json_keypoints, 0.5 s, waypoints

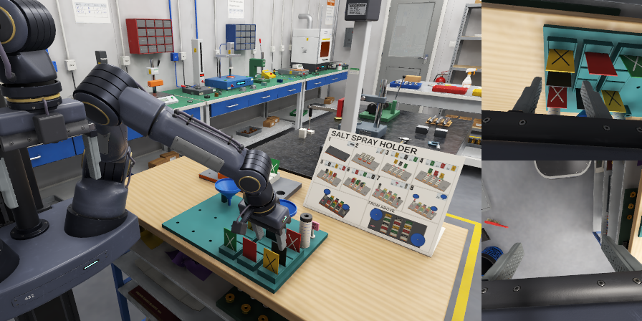R 376 -31 381, 0 0 -100, 0 100 0, 110. L 516 356 126, -1 35 -94, -100 -1 0, 55. Base. Camera 869 -176 601, -60 70 -39, 76 65 0
{"right": {"points": [376.3, -30.7, 501.2, 376.1, -95.8, 381.3, 376.2, 34.2, 381.1]}, "left": {"points": [516.3, 314.3, 238.9, 478.0, 355.3, 126.4, 553.0, 356.2, 126.2]}, "base": [0.0, 0.0, 0.000]}

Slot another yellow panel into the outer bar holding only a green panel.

{"right": {"points": [376.2, -30.5, 501.2, 376.1, -95.6, 381.2, 376.2, 34.4, 381.1]}, "left": {"points": [517.9, 314.5, 194.9, 480.2, 355.3, 82.2, 555.1, 356.0, 82.3]}, "base": [0.0, 0.1, 0.000]}
